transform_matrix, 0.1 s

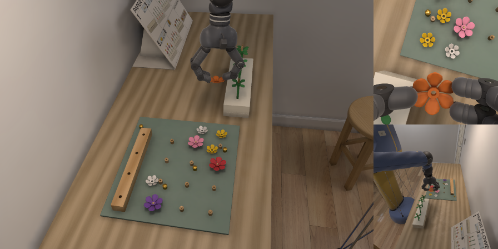R 698 -216 174, -2 23 -97, 91 41 8, 36, tips 0 -32 159, 15 27 160, -15 27 160. Base. Camera 427 575 817, 31 -63 -71, -92 -38 -6
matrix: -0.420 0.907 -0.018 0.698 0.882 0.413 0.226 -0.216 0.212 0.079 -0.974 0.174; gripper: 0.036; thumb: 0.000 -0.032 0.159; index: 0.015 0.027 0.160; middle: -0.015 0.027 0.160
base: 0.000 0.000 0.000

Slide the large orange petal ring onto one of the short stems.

matrix: -0.378 0.926 -0.003 0.699 0.912 0.373 0.173 -0.264 0.161 0.062 -0.985 0.192; gripper: 0.021; thumb: 0.000 -0.029 0.158; index: 0.015 0.025 0.159; middle: -0.015 0.025 0.159
